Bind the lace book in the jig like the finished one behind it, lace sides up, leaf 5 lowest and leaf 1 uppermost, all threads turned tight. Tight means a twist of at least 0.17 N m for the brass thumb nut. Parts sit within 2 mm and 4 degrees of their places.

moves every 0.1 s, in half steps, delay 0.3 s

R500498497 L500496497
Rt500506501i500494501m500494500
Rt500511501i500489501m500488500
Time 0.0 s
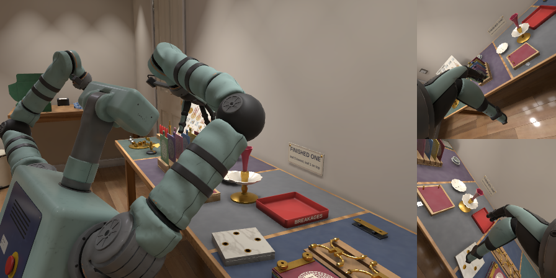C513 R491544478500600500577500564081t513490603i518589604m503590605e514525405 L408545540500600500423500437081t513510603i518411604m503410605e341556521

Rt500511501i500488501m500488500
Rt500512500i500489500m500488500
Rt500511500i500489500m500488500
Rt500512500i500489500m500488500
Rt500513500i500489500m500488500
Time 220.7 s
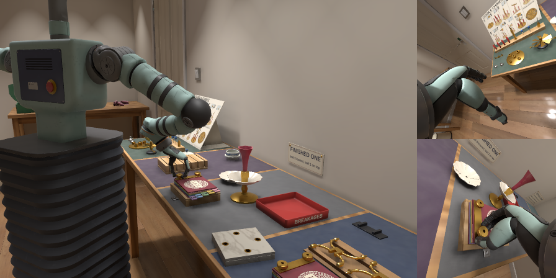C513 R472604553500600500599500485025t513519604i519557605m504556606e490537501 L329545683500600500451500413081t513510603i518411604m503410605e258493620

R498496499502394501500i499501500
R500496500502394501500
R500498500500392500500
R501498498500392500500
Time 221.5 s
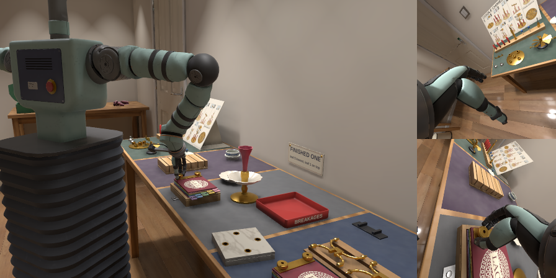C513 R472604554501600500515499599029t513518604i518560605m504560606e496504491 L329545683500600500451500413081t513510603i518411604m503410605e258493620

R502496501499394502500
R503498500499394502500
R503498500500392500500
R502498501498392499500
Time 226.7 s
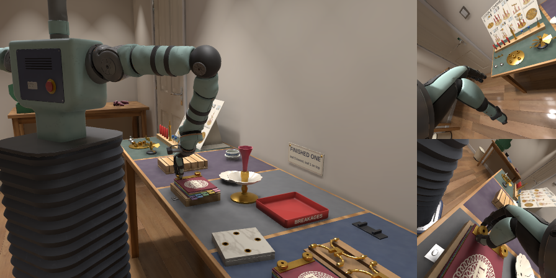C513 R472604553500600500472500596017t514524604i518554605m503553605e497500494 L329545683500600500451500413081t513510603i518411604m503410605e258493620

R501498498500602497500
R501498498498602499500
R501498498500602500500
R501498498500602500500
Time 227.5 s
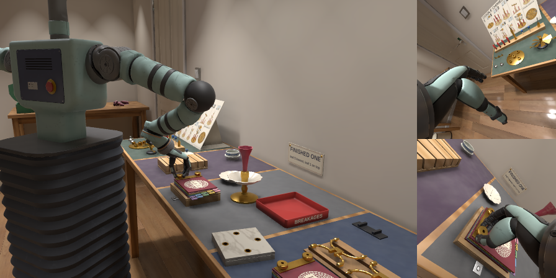C513 R472604553500600501596500529017t514524604i518554605m503553605e493527495 L329545683500600500451500413081t513510603i518411604m503410605e258493620

hold
hold
hold
R501498498500498500500t501509498i499494498m500497499
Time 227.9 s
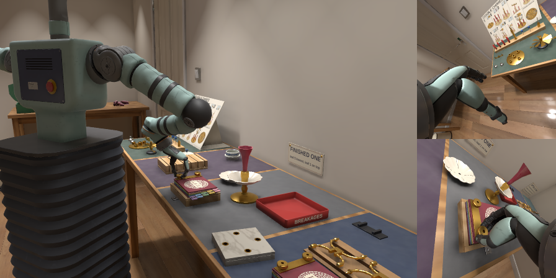C513 R472604553500600501594500465017t513524604i518554605m503553605e491539504 L329545683500600500451500413081t513510603i518411604m503410605e258493620

R501498498500496500500t500500501i500499500m500499500
R501498498500494500500t500499500i500501500m500501500
R500498497500488500500t500499500i500502500m500502500
R500498497500474500500t500499499i500502500m500503500
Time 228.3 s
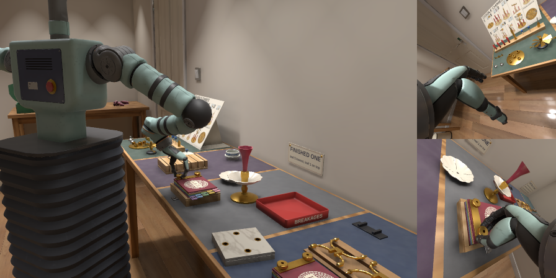C513 R472604553500600501594500465017t513524604i518554605m503553605e491539505 L329545683500600500451500413081t513510603i518411604m503410605e258493620

R501498498500458500500t500498500i500503500m500503500
R501498498500430500500t500497500i500503500m500504500
R501498498500406500500t500497500e510436455
R500496497501396498500
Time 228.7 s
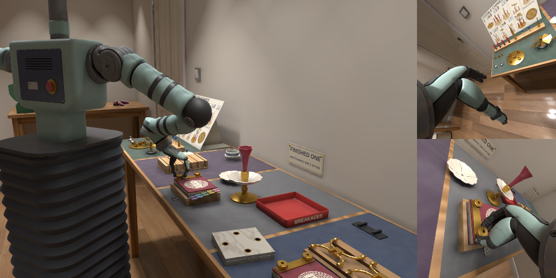C513 R472604553500600500597500476022t513521604i518556605m503555605e491537503 L329545683500600500451500413081t513510603i518411604m503410605e258493620

R500498497502394501500t500499500i500501500m500501500
R498498499502394501500t500501500m500501500
R498496499500394500500t500501500
R500498500500392500500
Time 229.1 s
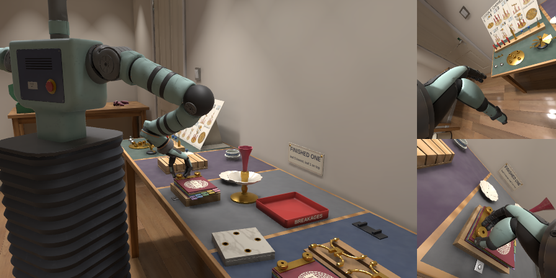C513 R473604553501600500592499539028t513518604i518559605m503559605e493525494 L329545683500600500451500413081t513510603i518411604m503410605e258493620

R500498500500392503500
R501496498499394502500
R501496498500394500500
R501498498500394500500
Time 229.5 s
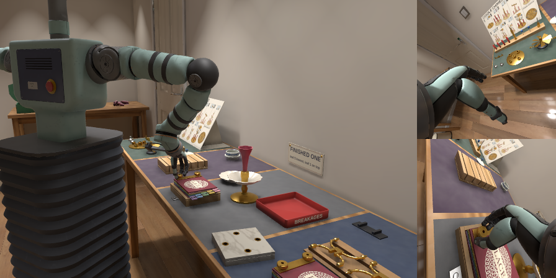C513 R472604553501600500535499594028t513519604i518560605m503559605e496507491 L329545683500600500451500413081t513510603i518411604m503410605e258493620

R501498498499394502500m501501500
R502496501499392502500
R502498501500392500500
R502498501500394500500
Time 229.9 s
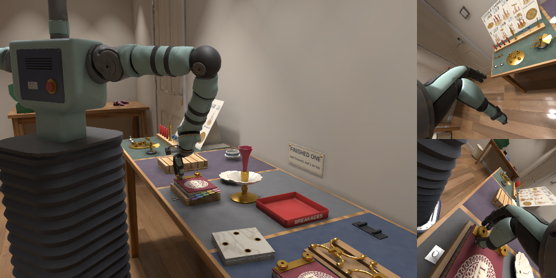C513 R472604553501600501456500590028t513519604i518560605m503559605e497500495 L329545683500600500451500413081t513510603i518411604m503410605e258493620

R502496501498394499500e516532554
R502496501498394499500
R502498501498394499500
R500498500498392499500
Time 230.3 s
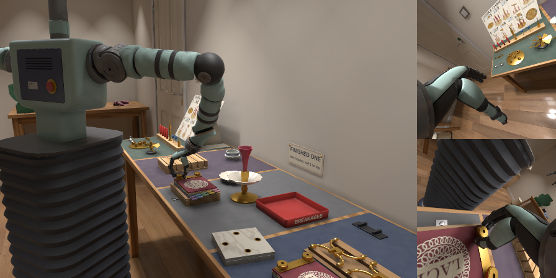C513 R472604553500600501404500530029t513519604i518560605m504560605e500506502 L330545683500600500451500413081t513510603i518411604m503410605e258493620

R500496500498392499500
R499496502498394499500e506522563
R499498502500394497500
R500498500501392498500
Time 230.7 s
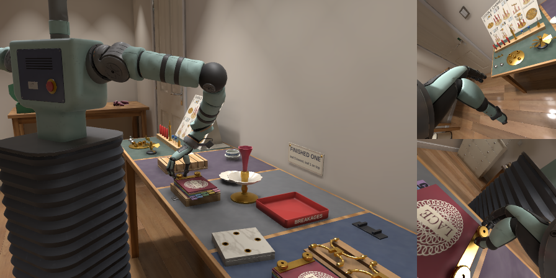C513 R472604553500600501413500451029t513519604i518560605m504560605e502513514 L330545683500600500451500413081t513510603i518411604m503410605e258493620

R500496500500392500500
R499498502498394499500
R500498500500394497500
R500498500501394498500
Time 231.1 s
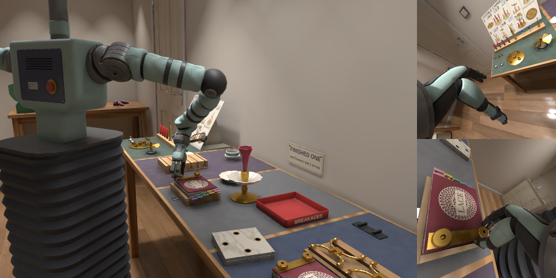C513 R472604553500600501476501403029t513519604i518560605m504560605e503517526 L330545683500600500451500413081t513510603i518411604m503410605e258493620

R498498499500402500500
R498498499500440500500
R498498499501480498500
hold
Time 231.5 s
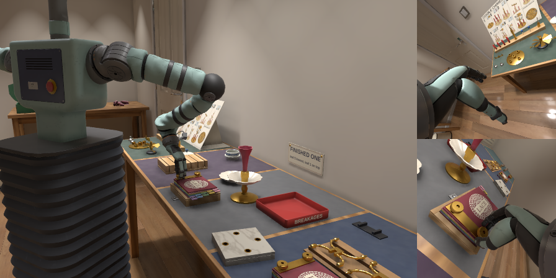C513 R472604553500600500554500416029t513519604i518560605m504560605e502521531 L329545683500600500451500413081t513510603i518411604m503410605e258493620

hold
R500496497500502500500t500505500i500495500m500496500
R500496497500504500500
R500498497500504500500i500495500m500496500
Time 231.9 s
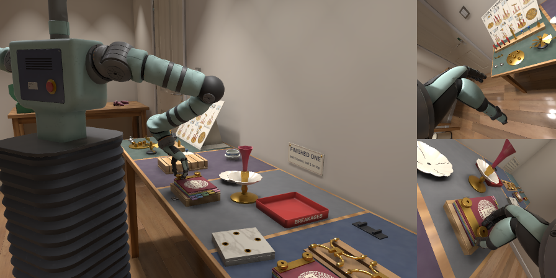C513 R472604553500600500575500434029t513519604i518560605m504560605e501523531 L329545683500600500451500413081t513510603i518411604m503410605e258493620

R500498497500504500500t500499500i499496500m500496500
R500498497500506500500i499499500m500496500
R500498497500508500500t500504499i499497499m499500500
R498498499502514501500t501513497i500493498m500499499
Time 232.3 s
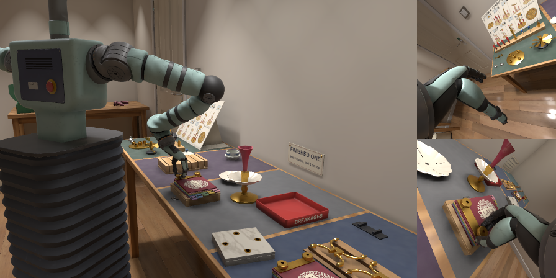C513 R472604553500600500574500432022t513521605i518555605m504557605e501522531 L329545683500600500451500413081t513510603i518411604m503410605e258493620

R498498499502524501500t501519495i500488496m500497498
R500498497500546500500t502518494i500487495m500496498
R500498497500568500500t502518494i499486495m500495498
R500496497499586502500m500496499
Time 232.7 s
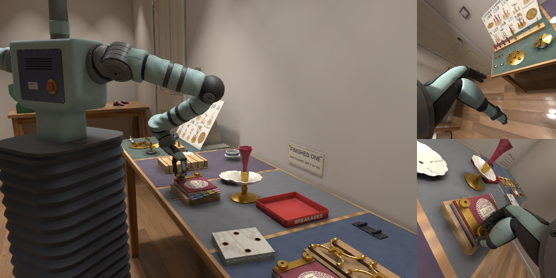C513 R472604553500600500569500427020t513522604i518555605m503555605e502522531 L329545683500600500451500413081t513510603i518411604m503410605e258493620

R500496497499596502500
R500498497500600500500t503516495i499488496
R500498497500602500500t504517495i499487496
R500496497500602500500
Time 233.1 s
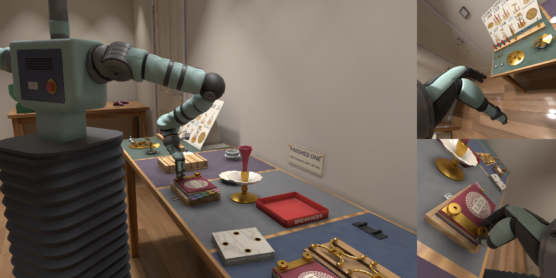C513 R472604553500600500526500404017t512524604i519553605m503554604e502520531 L329545683500600500451500413081t513510603i518411604m503410605e258493620

R500498497502600501500
R500498497502600501500m500495498
R500498497500602500500
R501498498500600500500
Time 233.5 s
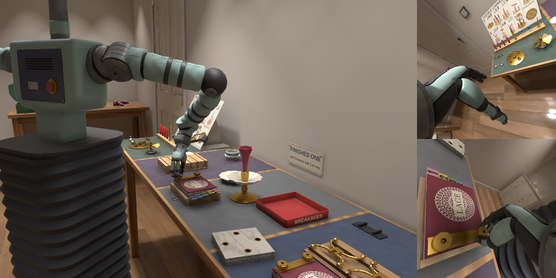C513 R472604553500600499451500413017t512524604i519553605m503554605e503516524 L330545683500600500451500413081t513510603i518411604m503410605e258493620

R501496498501600498500t505518494i498486495
R500498497501602498500
R498498496503602500500
R500498497502600501500
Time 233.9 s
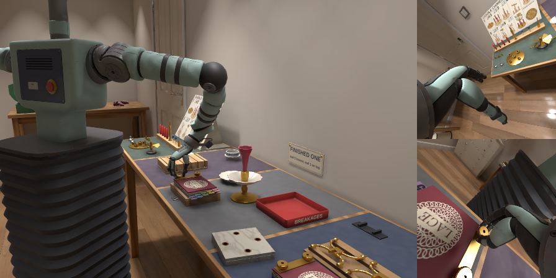C513 R472604553500600499404499473017t512524604i519554605m503554604e502511511 L329545683500600500451500413081t513510603i518411604m503410605e258493620

R500498497502600501500
R500498497501600498500
R500498497501600498500
R498498499500602500500e491494479
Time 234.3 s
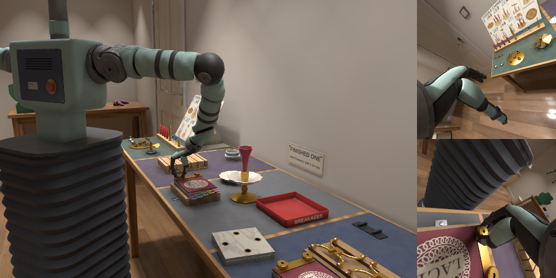C513 R472604553500600500413500549017t513524604i518554605m503553604e499504500 L329545683500600500451500413081t513510603i518411604m503410605e258493620

R498498499500602500500
R500498497500600500500
R500498497501602498500t501517495m501497499
R498498499501602498500
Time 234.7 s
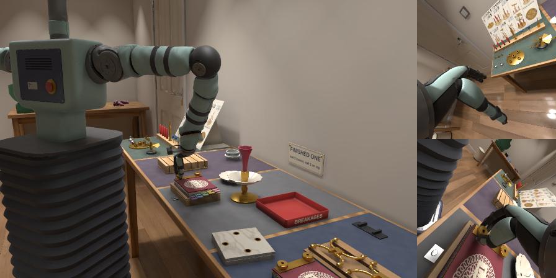C513 R472604553500600500472500596017t515524604i518554606m503553604e497501494 L329545683500600500451500413081t513510603i518411604m503410605e258493620

R501498498500602500500
R501498498500602500500
R498498499498602499500t501515495i499487495m500498499
R501498498498602499500t501513496i499488496
